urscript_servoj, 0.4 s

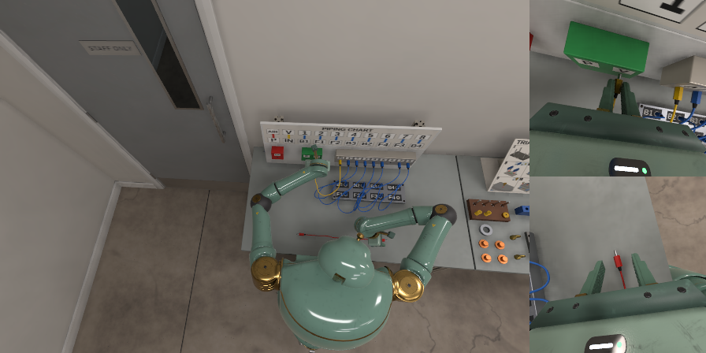R joints 100 36 -124 134 117 -122 55, 301 -264 52, -2 -55 -83, -100 4 0, 48. L joints 79 15 -68 84 76 -108 -86, 627 59 160, 54 0 -84, 0 -100 0, 13. Torso joints 322. Base. Camera -44 139 1520, 39 11 -91, 9 -99 -8
servoj([1.7402, 0.6332, -2.1641, 2.3380, 2.0439, -2.1262, 0.9617]) # right
rq_move(143) # right
servoj([1.3785, 0.2670, -1.1786, 1.4747, 1.3195, -1.8771, -1.4999]) # left
rq_move(225) # left
set_torso([0.322])
set_base([0.000, 0.000, 0.0000])

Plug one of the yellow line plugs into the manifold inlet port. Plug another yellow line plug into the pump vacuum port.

servoj([1.7386, 0.6343, -2.1622, 2.3328, 2.0437, -2.1262, 0.9553]) # right
servoj([1.3854, 0.2466, -1.1745, 1.4109, 1.2976, -1.8393, -1.5496]) # left
rq_move(254) # left
